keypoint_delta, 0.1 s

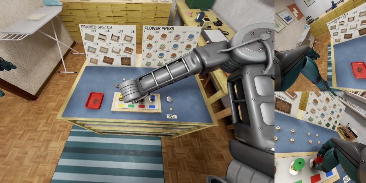R 29 489 273, 0 100 -1, 64 0 77, 20, tips 14 30 124, 24 64 125, 7 64 125, -10 40 62. L -412 218 185, 0 100 0, 41 0 -91, 96, tips 15 12 123, 21 -106 124, 4 -106 125, -13 -107 122. Base. Head -24 58. Camera 1431, 0 85 53, 100 0 0

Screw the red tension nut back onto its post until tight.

R500500500505500521496500484t504519494i498491497m499491496r500500497 L500500500 B500500500
